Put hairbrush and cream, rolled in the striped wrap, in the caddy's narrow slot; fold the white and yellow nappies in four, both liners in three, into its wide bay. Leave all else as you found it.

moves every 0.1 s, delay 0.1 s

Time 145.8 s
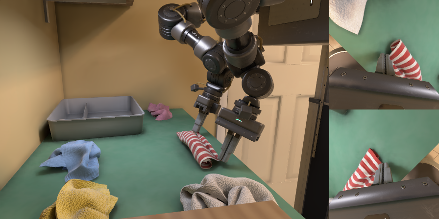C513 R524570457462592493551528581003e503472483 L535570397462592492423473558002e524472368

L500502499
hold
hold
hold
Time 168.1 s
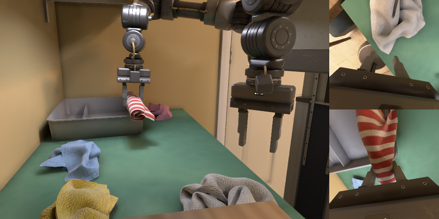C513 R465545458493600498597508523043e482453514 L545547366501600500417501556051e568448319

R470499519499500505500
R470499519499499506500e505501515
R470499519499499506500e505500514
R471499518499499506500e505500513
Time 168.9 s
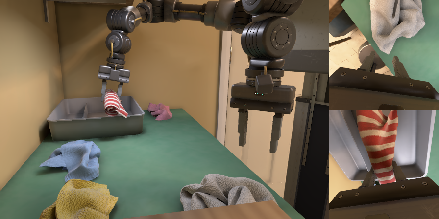C513 R443545472480598495595521524043e485454524 L545547366501600500417501556051e568448319

R470499519498499506500
R470498519498499506500
R470498518499500505500
R469499516499500505500
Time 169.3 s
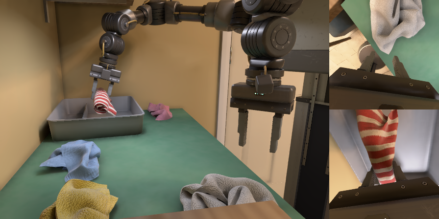C513 R430544480472596492593529525044e487456528 L545547366501600500417501556051e568448319

R469500514499500505500
R468501510
R468501506
R467502504
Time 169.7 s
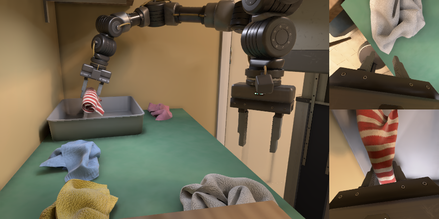C513 R417545484469595491591533524044e485458525 L545547366501600500417501556051e568448319

R466502502
R466503502
R467502502
R473501502
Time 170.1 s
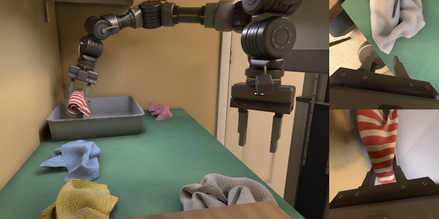C513 R406546485469595491591532524044e482460516 L545547366501600500417501556051e568448319

R479501502
R488500501
hold
hold
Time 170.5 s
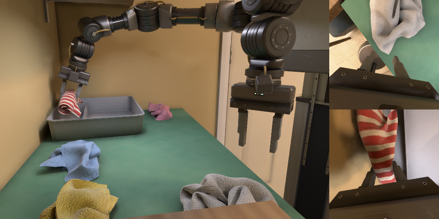C513 R398547486469595491591533524044e479464506 L545547366501600500417501556051e568448319

hold
hold
hold
R500502500
R500505500501500499500
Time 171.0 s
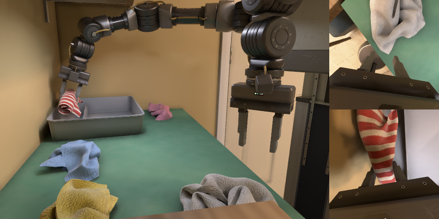C513 R398547486468594491591533524044e479464506 L545547366501600500417501556051e568448319

R500510500501500498500
R500513500501500498500
R500515501501500497500
R499515500
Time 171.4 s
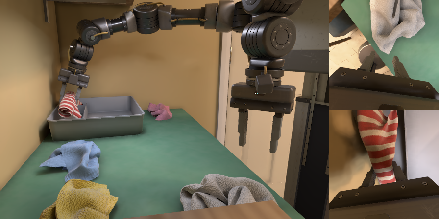C513 R398550486470595492592531525043e478466503 L545547366501600500417501556051e568448319

R499515500501500497500
R500515500
R500514500501500498500
R501514500
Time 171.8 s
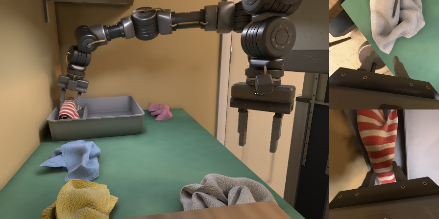C513 R398556486474596493593527525043e478472495 L545547366501600500417501556051e568448319

R501514499
R501514501
R501512501
R501508500
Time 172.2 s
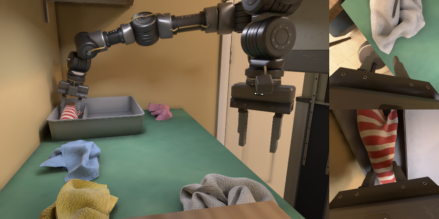C513 R398563486475597494593526525043e478479491 L545547366501600500417501556051e568448319

R501504500
hold
hold
R500499500
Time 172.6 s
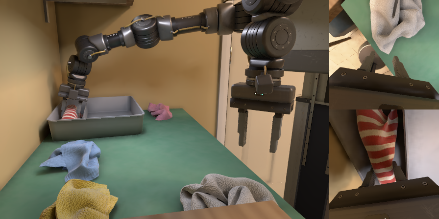C513 R398564486475597494593526525043e478479491 L545547366501600500417501556051e568448319

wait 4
R500501500
R500502500
R500504500
R500504500
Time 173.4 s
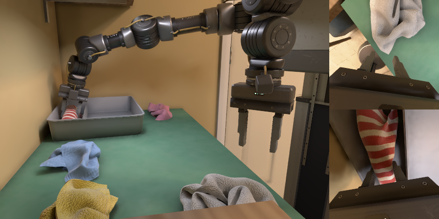C513 R398565486475597494593526525043e478480491 L545547366501600500417501556051e568448319

R500505500
R500505499
R500505499
R500504499
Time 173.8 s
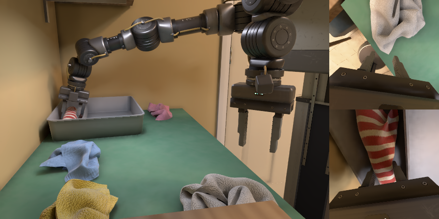C513 R398567486475597494593526525043e478483489 L545547366501600500417501556051e568448319

R500504500
R500504500
R500505500
R500499500
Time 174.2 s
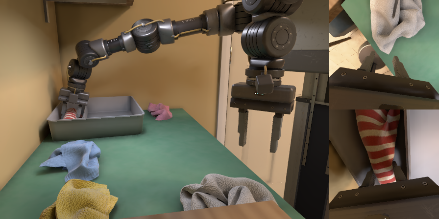C513 R398569485475596494593526525043e479485488 L545547366501600500417501556051e568448319

hold
hold
hold
hold
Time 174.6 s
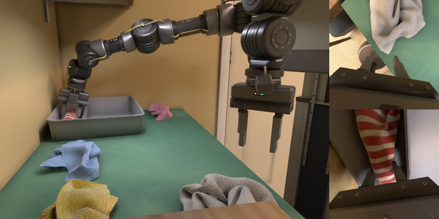C513 R398568485475597494593526525043e479484488 L545547366501600500417501556051e568448319

hold
hold
R500500501500500500511
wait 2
R500499500500500500497
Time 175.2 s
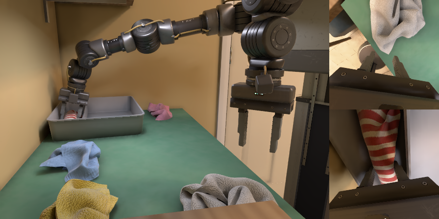C513 R398568486475597494593526525055e479484488 L545547366501600500417501556051e568448319

R500499500500500500490
R500500500500500500490
R501500500500500500508
hold
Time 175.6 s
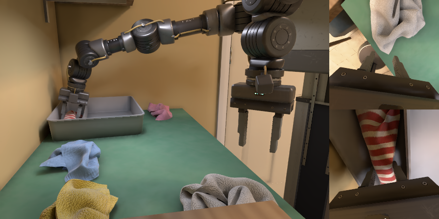C513 R398568486475597494593526525045e479484488 L545547366501600500417501556051e568448319

hold
hold
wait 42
R500497500
R501493500
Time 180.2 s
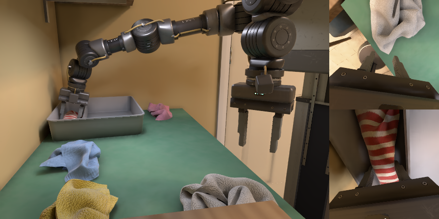C513 R398568486475597494593526525054e479484488 L545547366501600500417501556051e568448319

R502488500
R503484500
R503483500
R503483501
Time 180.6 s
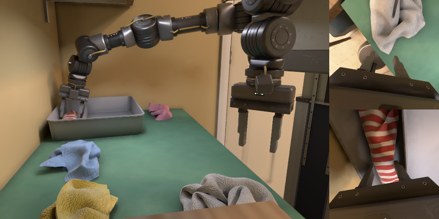C513 R399564486475597494593526525054e478479492 L545547366501600500417501556051e568448319

R503483501
R503482500
R505480501
R507478501
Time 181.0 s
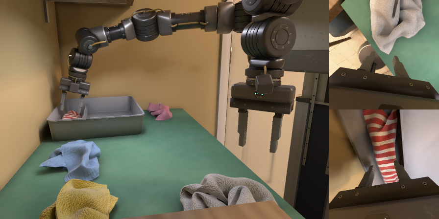C513 R400557486475597494593526525054e478473497 L545547366501600500417501556051e568448319

R508475502
R509475502
R508478501
R507483501
